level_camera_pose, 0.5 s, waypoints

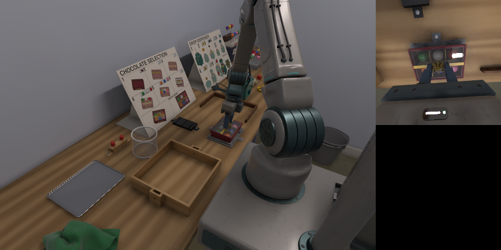R 206 578 872, -2 100 0, 50 1 87, 31. Base. Camera 636, 3 56 83, 100 -6 0
R552644468498600500550501587031 B500500500

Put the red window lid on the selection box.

R551645468500600500550500587028
